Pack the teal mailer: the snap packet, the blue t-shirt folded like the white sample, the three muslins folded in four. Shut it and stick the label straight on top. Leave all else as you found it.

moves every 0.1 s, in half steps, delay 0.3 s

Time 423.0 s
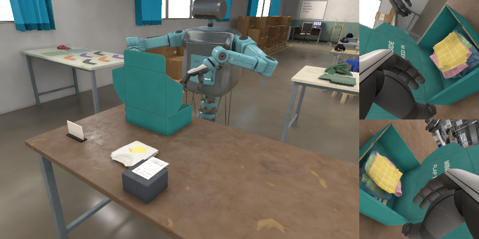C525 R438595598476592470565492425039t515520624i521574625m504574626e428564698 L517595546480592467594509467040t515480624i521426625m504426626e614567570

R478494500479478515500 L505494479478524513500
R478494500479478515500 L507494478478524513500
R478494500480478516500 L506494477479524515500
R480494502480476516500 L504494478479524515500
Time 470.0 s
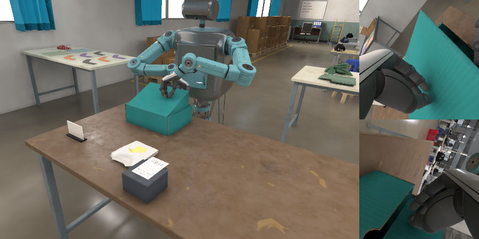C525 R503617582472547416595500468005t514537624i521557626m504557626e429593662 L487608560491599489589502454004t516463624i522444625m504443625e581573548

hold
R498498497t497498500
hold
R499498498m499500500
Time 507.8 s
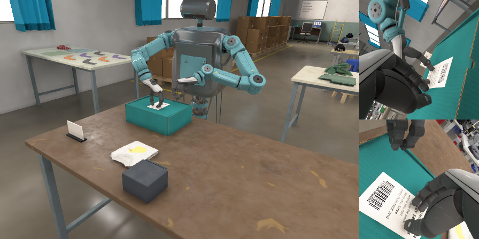C525 R470621561497600495580500441026t515527625i521568625m504568625e439571645 L499614573467586462590542516005t515463624i521443625m504443625e608593581

R498512501500502500500 L514502484505526478500
Rt502499500 L514502484503526479500
R498512501500502500500 L512504482503528479500
L512504482505528478500
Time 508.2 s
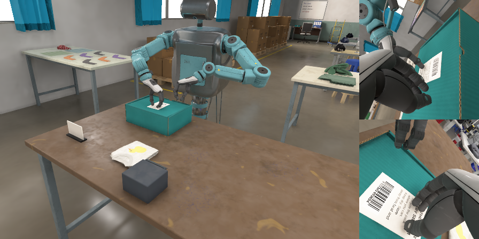C525 R470621561497600495580500440027t514526624i521568625m504568625e439571645 L503614570474592471596527497005t515463624i521443625m504443625e610581575

R498512501501502502500 L507510486504520483500
Ri499501500 L500524488
Rt503499501 L495534489
L493536490
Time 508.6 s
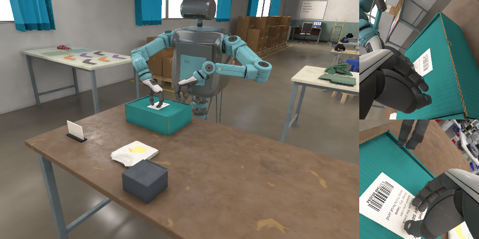C525 R471621561497600495579499439027t514526624i521568625m504568625e439571646 L506615566483596477597512479005t515463624i521443625m504443625e609573571

L494528494
L498514497500502500500
Rt502499500i500501501
hold
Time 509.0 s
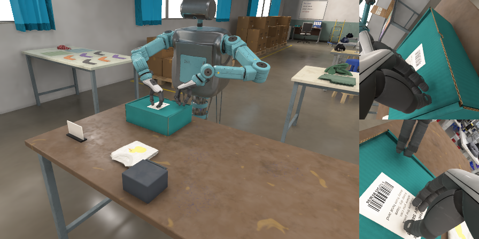C525 R470621561496600495579500438027t515526624i521568625m504568625e439571645 L506621564486597478596509475005t515463624i521443625m504443625e607575571

hold
R503512508502500499500t501499500i501502501
R506512517502496499500
R512512526503494501500i501502500 L499508498
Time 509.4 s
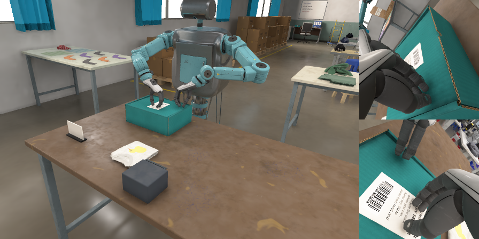C525 R471621561496600495579500438027t516526624i520567625m504568625e439571645 L506621564485597478596509474005t515463624i521443625m504443625e606575571

R514512529503494501500
R516512528503494501500i501501500 Lt499500500
R515510526503494501500t500500501
R516510528503494501500
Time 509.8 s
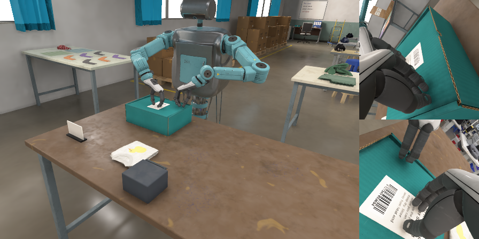C525 R472621564497600495580499440028t516525624i521568626m504568625e437572647 L505621564485597478596509474005t515463624i521443625m504443625e606575571

R516510528503494501500
R515510526502494499500t502500500
R515508526502494499500
R515508526502494499500
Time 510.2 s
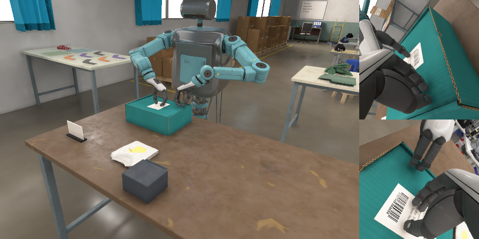C525 R475621569497600495582500443028t514526625i521569626m504568625e434573650 L506621564485597478596509474005t515463624i521443625m504443625e606575571

R515508526502494499500i500499500
R510508520 Lt499499500
R505506511
Rt502499500
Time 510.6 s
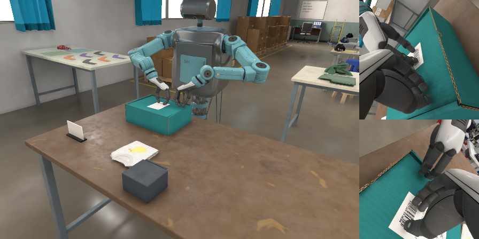C525 R478621574497600495585500447027t515526625i522569626m504568625e432574653 L505621564485597478596509474005t515463624i521443625m504443625e606575571

hold
hold
Rt502493500i500506500m500506500
R499506498t501488500i500511500m500509500
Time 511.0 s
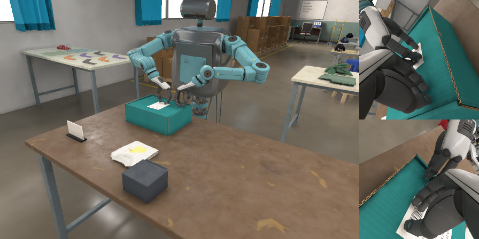C525 R480621577497600496585500448027t515526624i521568626m504568625e431575654 L505621564485597478596509474004t515463624i521443625m504443625e606575571

Rt501487499i499512499
Rt500489499i499510499m500505500
Rt500493499i499507499m500503500
Rt499500500i500504500m500504500
Rt499504501i500498501
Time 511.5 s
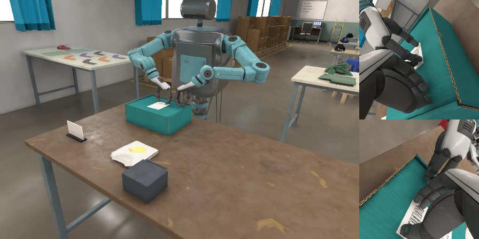C525 R480621577498600496585500448046t517515624i521577625m504575625e431575654 L505621564485597478596509474004t515463624i521443625m504443625e606575571

Ri501495501m499504501
R495504492t499504501i501495501 Lt500500501
R486504478t499504500i500498500m500499500
R480504470t499508499i500497499m500496499
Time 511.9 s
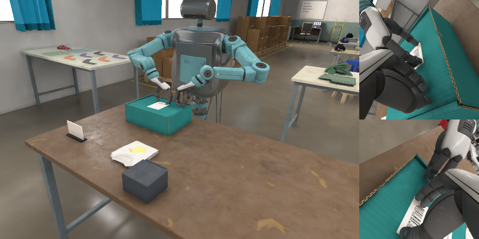C525 R480622577498600496585500448051t516514624i520581625m504578625e431575654 L505621564485597478596509474004t515463624i521443625m504443625e606575571

R478504466t499508499i500497499m500495499
R478504466t499507499i500497500
R478504466i500498500m500499500 Lt500501499
R480504465t498500500
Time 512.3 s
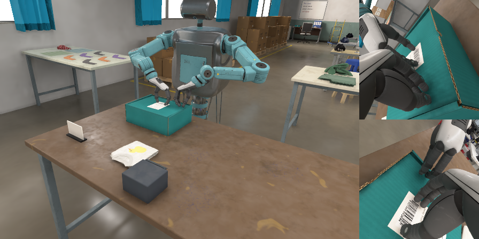C525 R477621573498600496585500448043t517519624i521577625m504576625e433574652 L505621564485597478596509474004t515463625i521443625m504443625e606575571

R478504466t499497501m500501501
R478504466t499496501i500501501
R478504466t499496501m500501501
R478504466t498496500m500502500
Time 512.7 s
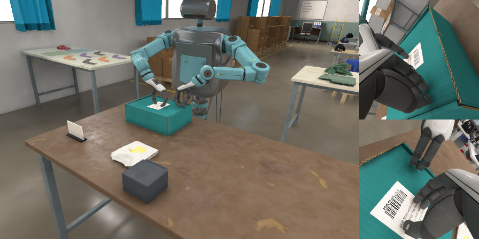C525 R474621566498600496585500448035t517524623i521574625m504574625e437573647 L505621564485597478596509474005t515463624i521443625m504443625e606575571

R478504466i500501500
R484506475
hold
R495506496
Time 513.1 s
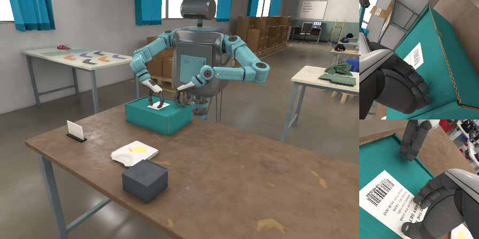C525 R470621559498600496585500448040t516520624i521575625m504575625e444571642 L505621564485597478596509474005t515463624i521443625m504443625e606576571

Rt499502500m500497500 Lt501501501
Rt499506500i499497500m500495500
Rt500509500i499495500m500494500
R500506504t500508499
R509506518t500507499i500496499m500497500
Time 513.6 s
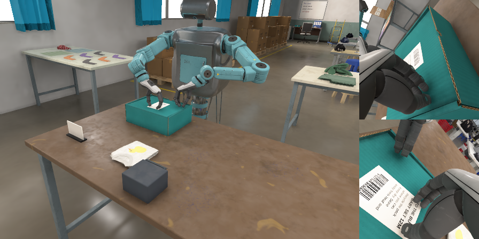C525 R468621557498600496585500448042t516519624i522575625m504576625e448569639 L505621564485597478596509474005t515463624i521443625m504443625e606576571

R515508531t500505499i500496499m500497500e457514530
R517506534m500497500e459510529
R519506533t500503500i500498500e467510526 Lt500501500
R519506533i500498500m500498500e472512523
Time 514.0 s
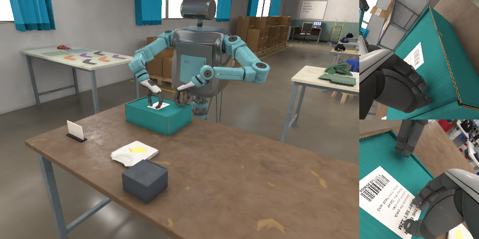C525 R469621558498600496585500448028t516527623i521571625m504570625e445570641 L505621564485597478596509474005t515463624i521443625m504443625e606575571

R519506533t500502500i500498500m500498500e475508524
R518506531t500502500i500498500m500498500
R518506531t500502500i500498500m500498500
R519504533t500502500m500498500
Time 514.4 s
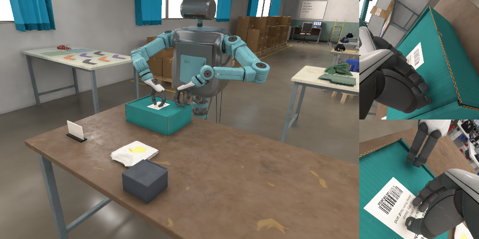C525 R473621565497600496585500448021t516531623i521567624m504567625e437572647 L505621564485597478596509474005t515463624i521443625m504443625e606575571

R518504531t501502500i500498500m500498500
R518504531t501502500m500498500
R512504523i500498500m500498500
R505504511t500502500m500498500
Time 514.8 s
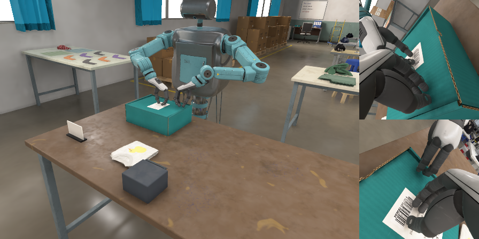C525 R477621572497600496585500448016t515534623i520565624m504564625e433573651 L505621564485597478596509474005t515463624i521443625m504443625e606575571

Ri500498500
Rt500502500m500498500
Lt500502501i500499500m500499500
R500494500t501500500i501500500m500501500 L502498499t500508501i500493500m500493500
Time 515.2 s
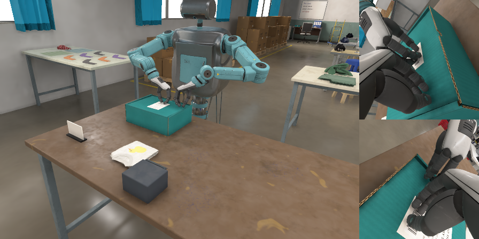C525 R480622577497600496585500448012t515536623i520563624m504562624e430574654 L505621564485597478596509474005t515463624i521443625m504443625e606575571

R500480500t500492501i501506501m500507501 L502484496t500516500i500488500m500488500
R497468499t500485502i500511502m500513501 L502470496t500523499i500484500m500484500
R497462502t500487501i500509501m500509500 L504464500t500509500i500491501m500491501
R484460515498504501500t500494500i500503500m500503500 L516464495501498502500t500498499i500499500m500500501
R466460536498510504500t500493500i500505500m500505500 L533462485499494503500t500498500i500498500m500498500e535470503
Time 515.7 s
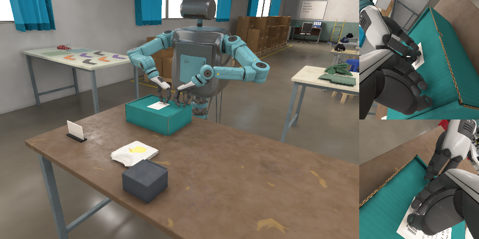C525 R480620577498600496585500448012t516535623i521563624m504562625e430573654 L506620564486597479596509474017t515470625i521438625m504437625e606575571

R454458551494514506500t500489500i500510500m500510500 L546460482498494504500t500506500i500492500m500492500
R450456556494514506500t500486500i500513500m500513500e447472565 L551460483499494503500t500513500i500486500m500486499
R451456553493514504500 L550460482499494503500m500489500
R451458553494516506500 L549460480498494504500
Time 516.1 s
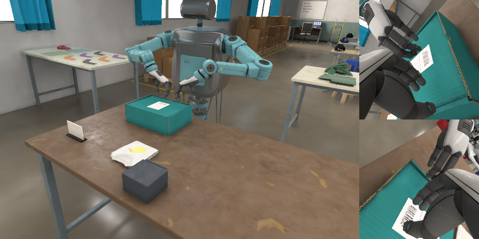C525 R476612581496600495584501445033t515523624i521571625m504571625e425570658 L509612562485596478597510476033t515478624i521430625m504430626e610570571

R452460555496516505500 L549460480498494504500
R451458553496516505500 L550460482499494503500
R451456553494514506500 L550462482499492503500
R451458553494514506500 L551460479498492504500
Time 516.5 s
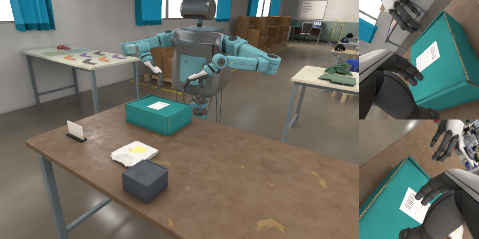C525 R465602592491599490577501436059t515510624i521584625m504584625e415564672 L520604558483596476597512480058t515490624i521416625m504416625e621564574

R452458555494516506500 L552460481498494504500
R452458555494516506500 L550460482499494503500
R451458553494514506500 L550462482499494503500
R451458553496514505500e493472574 L549462480499494503500
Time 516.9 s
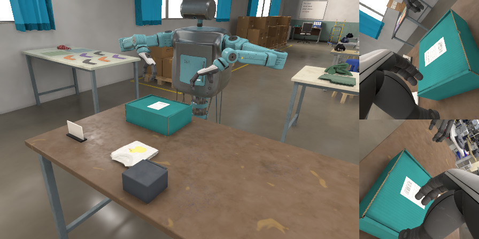C525 R455593604486598487569501428060t515509624i521584625m504584625e409560686 L531595554482595474598515485060t515491624i521416625m504416626e631558580

R464468540498512504500 L538472485498496501500
R483486518 L517486494
L503498498500498500500
R499500498500500500500
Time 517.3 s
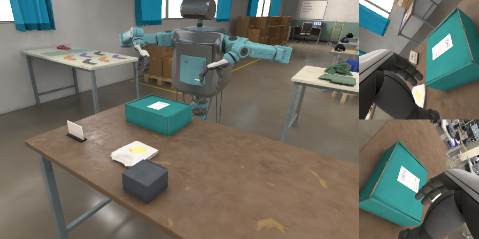C525 R444584615480597485561500420060t515509624i521584625m504584625e407555702 L541586550481594472598517489060t515491624i521416625m504416626e639553587

hold
hold
hold
R501502497
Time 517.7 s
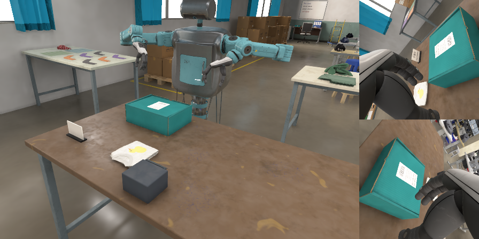C525 R442582617479597485558500419060t515509624i521584625m504584625e407554705 L544585549481594472598517490060t515491624i521416625m504416626e640552588

R498502497
hold
hold
hold
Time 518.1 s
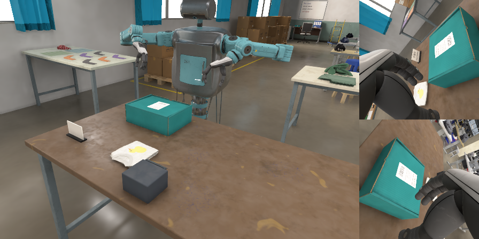C525 R442582617479597485558500419060t515509624i521584625m504584625e407553705 L544585549481594472598517490060t515491624i521416625m504416626e640552588

hold
hold
hold
hold
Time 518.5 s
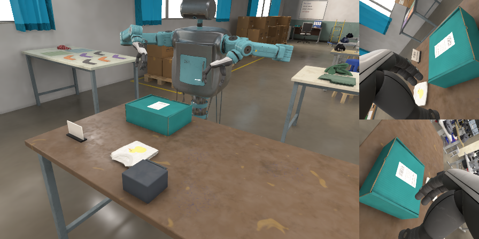C525 R442582617479597485558500419060t515509624i521584625m504584625e407554705 L544585549481594472598517490060t515491624i521416625m504416626e640552588

hold
hold
hold
hold
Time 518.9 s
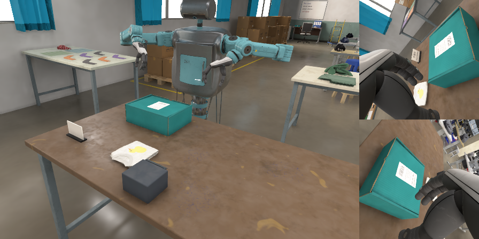C525 R442582617479597485558500419060t515509624i521584625m504584625e407554705 L543585549481594472598517490060t515491624i521416625m504416626e640552588

done
